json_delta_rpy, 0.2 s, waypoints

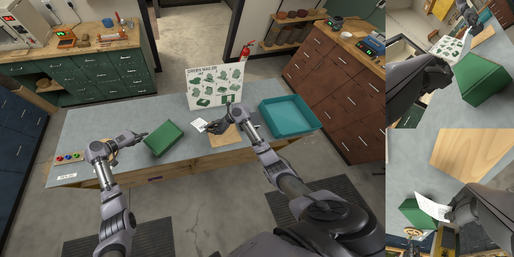R 503 -268 152, 33 93 -16, -21 -10 -97, 0, tips 15 42 124, 21 50 125, 5 52 124, -12 43 55, -28 40 51. L 620 120 139, 25 -34 -91, -21 90 -39, 0, tips 32 -78 95, 26 -110 122, 5 -40 64, -11 -37 59, -27 -36 55. Base. Camera 217 -29 838, 41 -21 -89, -46 -89 0

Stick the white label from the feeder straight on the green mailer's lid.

{"right": {"position": {"x": 16.6, "y": 49.3, "z": 0.8}, "rotation": {"roll": -0.6, "pitch": 0.6, "yaw": 4.5}, "thumb": {"thumb_x": 6.4, "thumb_y": 32.1, "thumb_z": -17.1}, "index": {"index_x": -2.0, "index_y": -19.0, "index_z": -9.2}, "middle": {"middle_x": 0.0, "middle_y": -14.5, "middle_z": -8.7}, "ring": {"ring_x": 0.2, "ring_y": -0.8, "ring_z": 0.6}, "little": {"little_x": 0.4, "little_y": -0.8, "little_z": 0.7}}, "left": {"position": {"x": -0.1, "y": 0.0, "z": 0.0}, "thumb": {"thumb_x": 0.0, "thumb_y": -0.1, "thumb_z": -0.2}, "index": {"index_x": -0.1, "index_y": 0.0, "index_z": 0.0}, "middle": {"middle_x": 0.0, "middle_y": -0.5, "middle_z": -0.5}, "ring": {"ring_x": -0.2, "ring_y": -0.2, "ring_z": 0.4}, "little": {"little_x": 0.3, "little_y": 0.1, "little_z": 0.4}}, "base": {"forward": 0.1, "left": 0.0, "turn_left": 0.0}}
